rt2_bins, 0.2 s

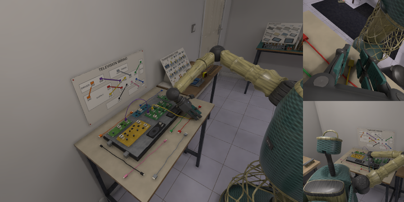R 486 -301 39, -72 -2 -69, -3 100 0, 27. Base. Camera 584 549 718, 20 -81 -55, -98 -20 -7

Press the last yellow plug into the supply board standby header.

0 128 127 124 128 128 128 193 128 128 128
